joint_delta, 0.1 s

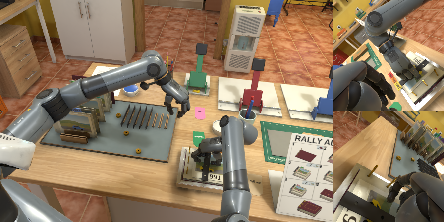R joints 58 39 -36 65 96 -90 -71, 646 -165 58, 0 0 -100, -16 99 0, 21, tips 17 21 107, 26 72 109, 6 44 75, -13 40 67. L joints 84 36 -54 69 98 -74 -27, 669 -5 229, 1 3 -100, -25 97 3, 13, tips 17 -32 123, 25 -62 125, 6 -61 124, -13 -41 66. Torso joints 555. Base. Camera 12 -329 870, 66 37 -65, 50 -86 3

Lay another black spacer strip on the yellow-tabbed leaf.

R494496498494496506491501t500500500i500500500m500500500r500500500 L500500500500500500500500t500500500i500500500m500500500r500500500 B500500500
